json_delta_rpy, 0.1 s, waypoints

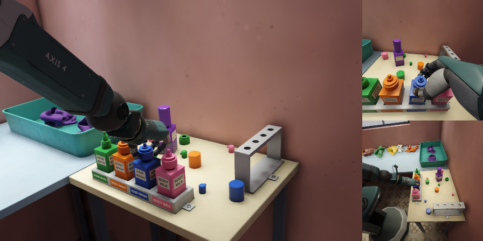R 509 152 917, 20 50 -84, 93 -36 0, 30, tips 15 23 124, 24 68 125, 6 69 125. Base. Camera 7 -395 1269, 71 61 -35, 63 -78 -7

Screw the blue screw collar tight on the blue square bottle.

{"arm": {"position": {"x": -0.6, "y": 0.4, "z": -0.1}, "rotation": {"roll": -1.6, "pitch": 0.6, "yaw": 1.8}, "grip": 0.16, "thumb": {"thumb_x": 0.0, "thumb_y": 1.2, "thumb_z": 0.0}, "index": {"index_x": -0.3, "index_y": -0.1, "index_z": 0.0}, "middle": {"middle_x": 0.0, "middle_y": -0.6, "middle_z": 0.0}}, "base": {"forward": 0.1, "left": 0.0, "turn_left": 0.0}}
